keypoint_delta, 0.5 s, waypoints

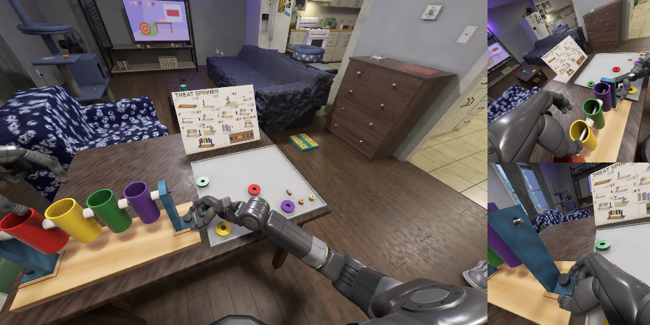R -147 525 299, -76 58 -30, -38 0 93, 24, tips 15 22 124, 15 78 126, 6 43 74, -10 40 66, -22 39 60. L -391 287 218, 24 97 -1, -23 5 -97, 60, tips 15 -9 125, 24 -84 126, 6 -85 126, -10 -40 66, -22 -39 60. Base. Head -21 37. Camera 579, 2 67 74, 100 -4 0

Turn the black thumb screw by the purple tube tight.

R479501520499501505502501496t500499500i500493499m500500499r500500500l501501499 L501499499499501496501501505t500500500i500500500m500500500r500500500l500500500 B500500499
